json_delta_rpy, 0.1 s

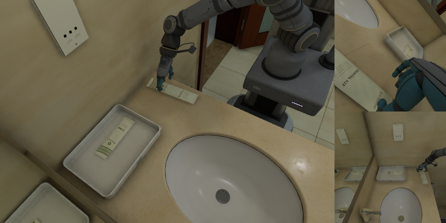R 381 -343 43, 0 1 -100, 100 3 0, 34, tips 13 8 92, 13 71 93, 5 37 62. Camera 840 18 698, -45 -36 -82, -55 83 -6

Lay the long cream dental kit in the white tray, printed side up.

{"arm": {"position": {"x": -0.6, "y": 0.0, "z": -0.4}, "rotation": {"roll": -0.1, "pitch": -0.1, "yaw": 0.1}, "grip": 0.41}}
